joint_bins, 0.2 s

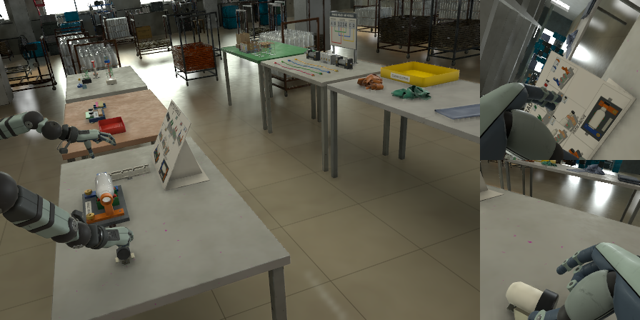R joints 123 27 23 115 -10 20 -7, 519 -60 85, -1 63 -77, 100 1 0, 36, tips 13 6 104, 13 73 105, 6 36 62, -8 34 55. L joints 160 85 34 119 50 27 -73, 522 417 227, 40 21 -89, -91 5 -40, 81, tips 13 10 103, 20 -89 104, 5 -89 105, -9 -34 55. Torso joints 666. Base. Camera 570 -1231 794, 27 88 -40, 94 -34 -10

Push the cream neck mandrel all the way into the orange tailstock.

128 128 128 128 128 128 128 115 128 128 128 128 128 128 128 128 128 128 128 128 131 134 130 127 128 127 124 255 128 128 128 128 128 128 128 128 128 128 128 128 128 128 128 128
